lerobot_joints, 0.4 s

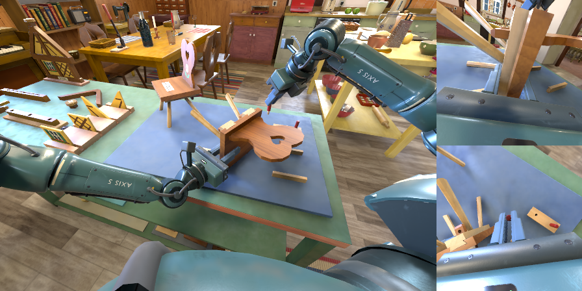R joints 70 69 -51 106 -103 85 22, 510 -354 157, 47 8 -88, 19 -98 1, 9. L joints 91 6 -127 102 -48 -48 -38, 432 -186 74, 43 -90 0, -90 -43 0, 29. Torso joints 244. Base. Head -20 43. Camera 106 -28 417, 69 -25 -68, -34 -94 0
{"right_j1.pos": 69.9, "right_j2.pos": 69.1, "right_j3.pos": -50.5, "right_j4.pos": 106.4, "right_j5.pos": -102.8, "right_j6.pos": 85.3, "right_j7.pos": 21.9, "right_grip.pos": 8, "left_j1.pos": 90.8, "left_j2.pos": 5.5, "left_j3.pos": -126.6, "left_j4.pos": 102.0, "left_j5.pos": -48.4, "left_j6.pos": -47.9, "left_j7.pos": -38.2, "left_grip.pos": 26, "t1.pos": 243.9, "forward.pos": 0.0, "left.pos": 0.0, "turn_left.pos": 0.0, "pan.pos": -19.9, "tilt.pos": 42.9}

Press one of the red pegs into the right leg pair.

{"right_j1.pos": 80.0, "right_j2.pos": 56.9, "right_j3.pos": -50.1, "right_j4.pos": 104.2, "right_j5.pos": -98.8, "right_j6.pos": 98.6, "right_j7.pos": 21.8, "right_grip.pos": 0, "left_j1.pos": 90.6, "left_j2.pos": 5.4, "left_j3.pos": -127.0, "left_j4.pos": 101.9, "left_j5.pos": -47.9, "left_j6.pos": -47.2, "left_j7.pos": -38.0, "left_grip.pos": 1, "t1.pos": 243.5, "forward.pos": 0.1, "left.pos": 0.0, "turn_left.pos": 0.0, "pan.pos": -19.9, "tilt.pos": 42.9}
